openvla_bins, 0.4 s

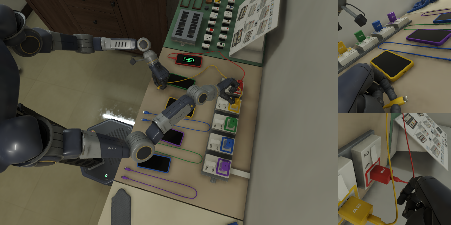R 312 -81 869, 85 41 33, 27 -88 39, 25, tips 16 19 106, 16 75 107, 6 43 75, -10 40 66, -22 39 60. L -50 -133 1020, 2 67 74, -71 -51 48, 0, tips 18 -35 106, 18 -56 109, 7 -44 62, -10 -42 56, -22 -42 51. Base. Camera 920, -4 -36 -93

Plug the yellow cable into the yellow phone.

128 128 128 128 128 128 65 128 128 128 128 128 128 128 128 128 128 128 128 128 128 128 128 126 122 128 128 128 2 128 128 128 128 127 128 128 127 127 128 127 128 128 128 128 128 128 128
